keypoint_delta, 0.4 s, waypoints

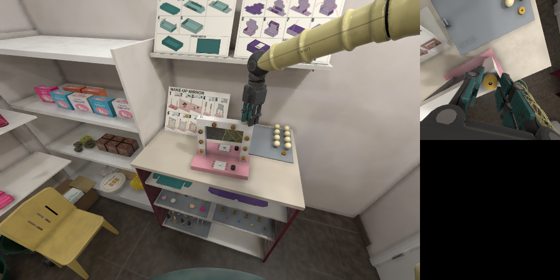R 179 388 628, 0 100 0, 51 0 -86, 33. Base. Camera 677, 0 63 78, 100 0 0

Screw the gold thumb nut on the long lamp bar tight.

R501500500473501464524501538 B500500500
